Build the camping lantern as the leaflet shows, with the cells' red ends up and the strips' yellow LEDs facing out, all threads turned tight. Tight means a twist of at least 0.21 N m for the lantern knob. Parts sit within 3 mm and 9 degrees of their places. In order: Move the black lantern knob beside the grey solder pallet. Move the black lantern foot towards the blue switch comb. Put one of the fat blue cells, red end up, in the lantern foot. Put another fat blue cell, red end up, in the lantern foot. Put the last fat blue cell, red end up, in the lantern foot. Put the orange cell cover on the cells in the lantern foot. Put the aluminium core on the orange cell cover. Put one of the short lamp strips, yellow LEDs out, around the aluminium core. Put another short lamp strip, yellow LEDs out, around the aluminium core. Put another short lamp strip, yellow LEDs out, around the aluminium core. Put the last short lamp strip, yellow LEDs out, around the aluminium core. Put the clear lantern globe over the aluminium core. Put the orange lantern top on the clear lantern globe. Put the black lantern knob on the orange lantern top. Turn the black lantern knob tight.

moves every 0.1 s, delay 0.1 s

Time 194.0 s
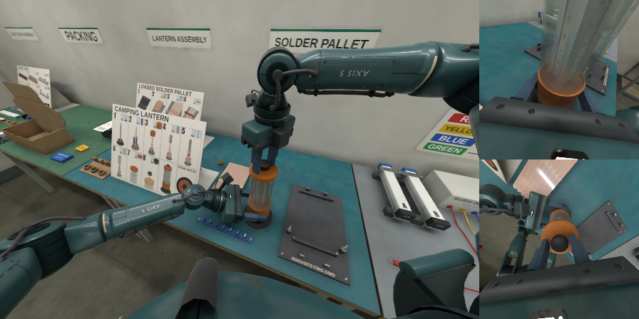C540 R517566323500600500573500568040e591510307 L522608323595531506506500400070e408577279

R501500500501442501500
R500500500501442501500
R500501500500442500500e499508503
R500500500500442500500
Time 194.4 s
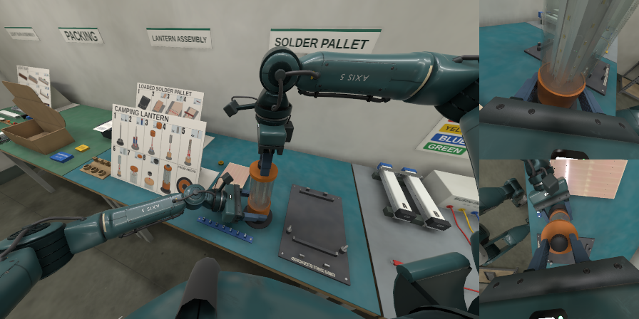C540 R517566323499600500497500600040e592514308 L522608323595531506506500400070e408577279

R500500500500441500500
R500500501500442501500e499508503
R500500500500442501500
R500500500501442500500
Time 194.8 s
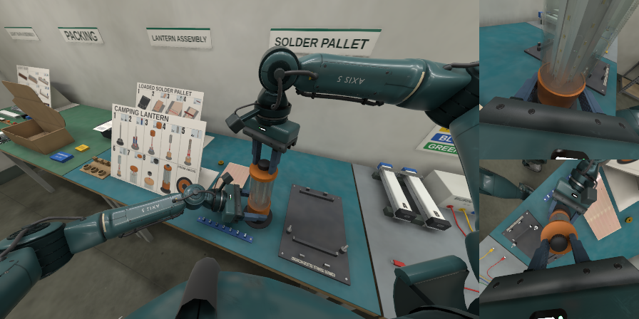C540 R517566323500600499422500563040e591517309 L522608323595531506506500400070e408577279

R500501500501441500500e499505502
R500500500500441500500
R500500500500442501500
R500500500500442501500
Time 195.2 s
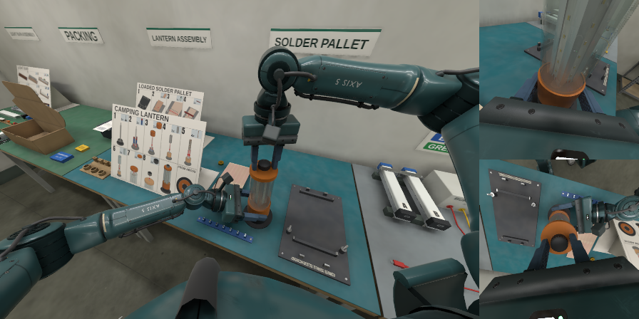C540 R517566323500600500400500493040e591520310 L522608323595531506506500400070e408577279

R501501500500446500500e500504501
R500500500500466500500
R500500500500487500500
hold
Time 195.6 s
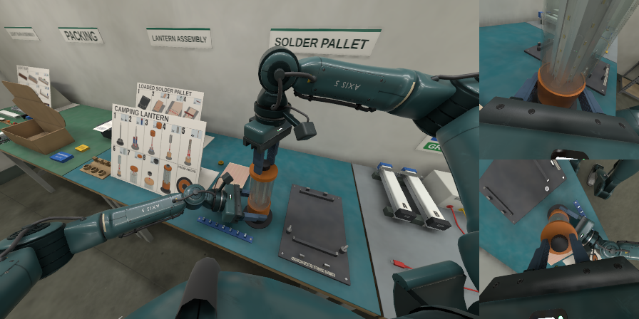C540 R517566323500600499431500428040e591522311 L522608323595531506506500400070e408577279

hold
R500500501500501500486
hold
R500500500
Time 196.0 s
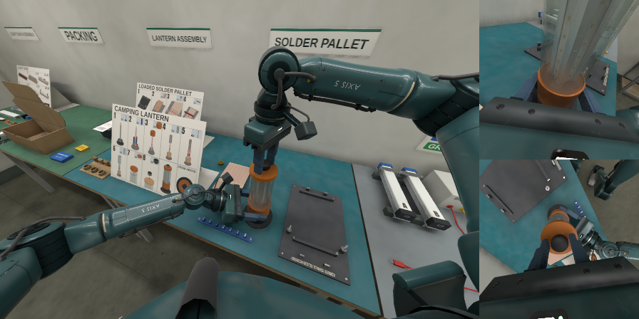C540 R517566323500600499431500428034e591522311 L522608323595531506506500400070e408577279

hold
R500500500500504500500
R501500500500523500500
R501500500500544499496
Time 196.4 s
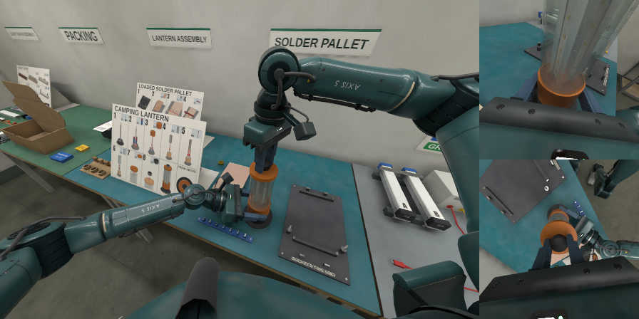C540 R517566323500600500426500432029e591522311 L522608323595531506506500400070e408577279

R501500500500555499500
R501500500500557499500
R501500500500557499500e502491497
R501500499499557499500
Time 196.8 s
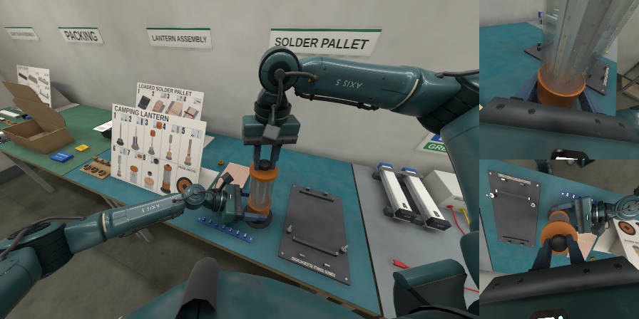C540 R517566323500600500400500504029e591521311 L522608323595531506506500400070e408577279

R501500499499558499500
R501500499499558499500
R501500499500557499500e501490497
R501500499500557499500
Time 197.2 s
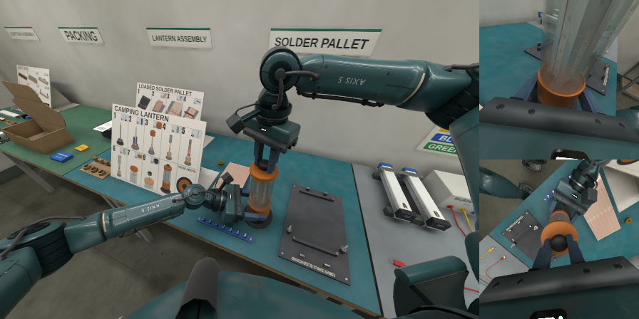C540 R517566323499600500437500577029e592518309 L522608323595531506506500400070e408577279

R501500498499557499500
R500500498499557499500e499490497
R500500498499557499500
R500500498499557500500
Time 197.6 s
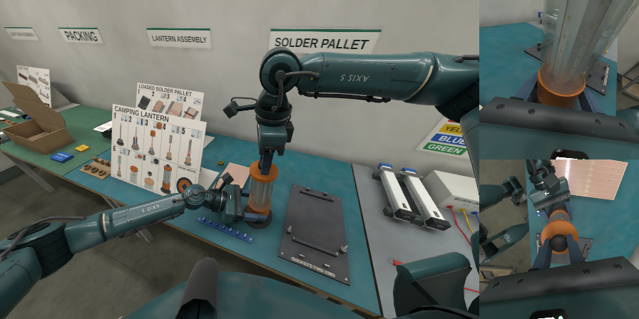C540 R517566323500600501515499599029e592514308 L522608323595531506506500400070e408577279

R500500499499557500500
R499500499498557500500e498489496
R499500499498557500500
R499500498499558500500
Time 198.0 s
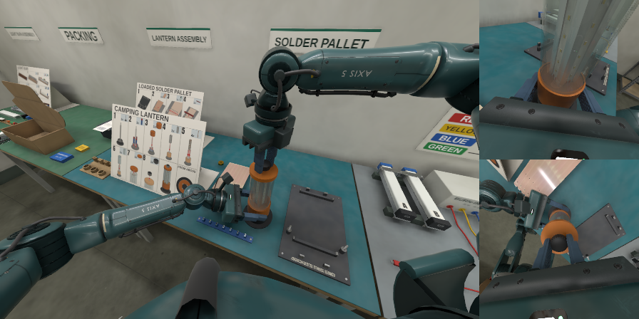C540 R517566323500600501583500555029e591510307 L522608323595531506506500400070e408577279

R499500498499557500500
R499500499499557500500e497488496
R499500499499557500500
R499500499499557500500
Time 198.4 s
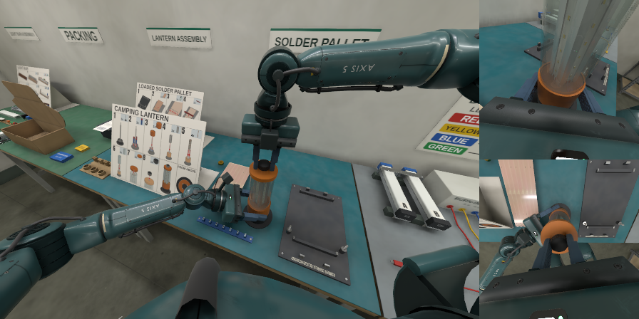C540 R517566323500600501597500475029e591506305 L522608323595531506506500400070e408577279

R498500499499557500500
R499500500499557499500e495487495
R499500500499557500500
R499500499499554500500
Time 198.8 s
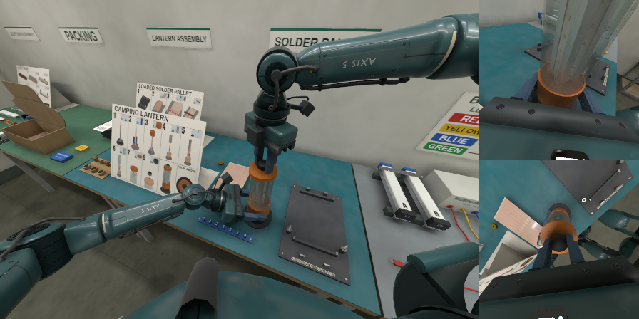C540 R517566323500600501546501411029e589501303 L522608323595531506506500400070e408577279

R499499499499534500500
R499499499499512500500
R499500500499502500500
hold
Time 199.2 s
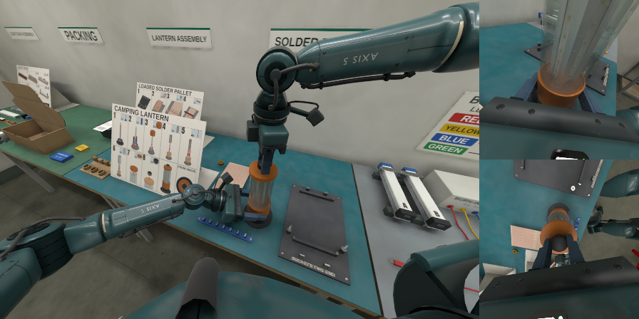C540 R517566323500600501507501400029e588498302 L522608323595531506506500400070e408577279

R499500499499500500511
hold
hold
hold
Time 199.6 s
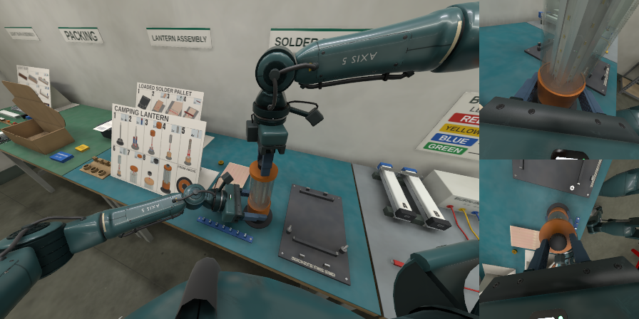C540 R517566323500600500507500400040e588498302 L522608323595531506506500400070e408577279

R500500500500496500500
R501500500500476500500
R501500500501455500500e503508504
R501500500501444501500
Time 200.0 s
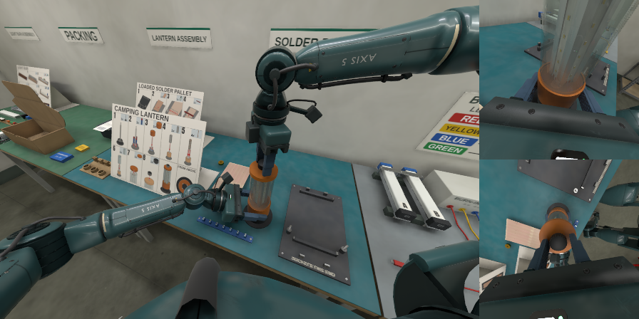C540 R517566323500600500521500402040e588499303 L522608323595531506506500400070e408577279

R500500500500442501500
R501500501500442500500e503510504
R500500501501442500500
R500500500501442501500
